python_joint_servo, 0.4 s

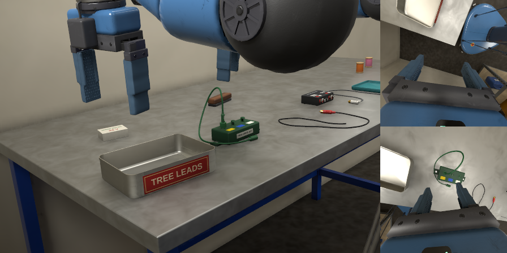R joints 10 8 100 -4 -97 154, 510 -308 179, 17 -11 -98, 25 -96 15, 60. L joints -16 4 111 3 -112 103, 445 104 213, 5 -6 -100, -100 7 -5, 94. Torso joints 845. Base. Camera 9 498 340, 58 -76 -29, -80 -59 -6
right.servo_j([0.172, 0.132, 1.754, -0.077, -1.696, 2.684])
right.gripper.move(0.060)
left.servo_j([-0.272, 0.078, 1.946, 0.047, -1.958, 1.792])
left.gripper.move(0.094)
torso.move(0.845)
base.move(0.000, 0.000, 0.000)

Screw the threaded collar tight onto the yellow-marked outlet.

finish()
